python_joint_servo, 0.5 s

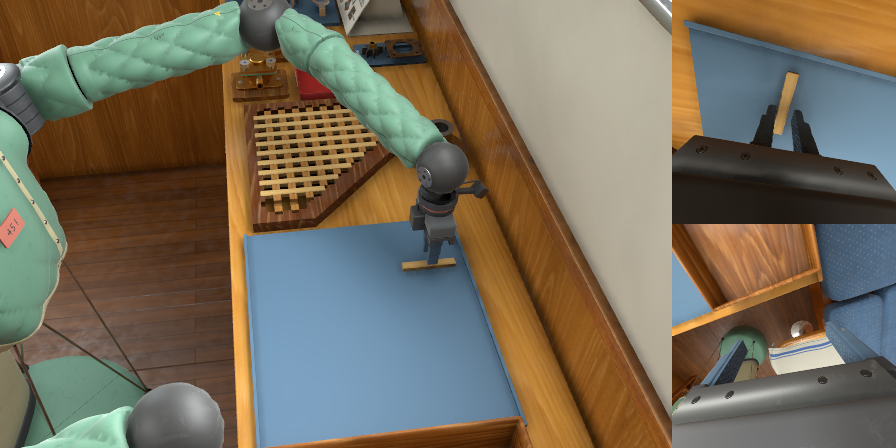R joints 7 105 7 111 109 -97 23, 567 -609 1074, 0 0 -100, 0 -100 0, 110. L joints 103 17 -106 75 105 -81 62, 909 -20 888, 0 0 -100, 11 -99 0, 23. Torso joints 510. Base. Camera 706 -942 1871, 2 71 -70, 100 -2 0
right.servo_j([0.123, 1.841, 0.129, 1.943, 1.911, -1.696, 0.395])
right.gripper.move(0.110)
left.servo_j([1.796, 0.303, -1.852, 1.312, 1.835, -1.414, 1.074])
left.gripper.move(0.023)
torso.move(0.510)
base.move(0.000, 0.000, 0.000)

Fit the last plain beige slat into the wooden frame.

left.servo_j([1.783, 0.300, -1.873, 1.316, 1.830, -1.386, 1.077])
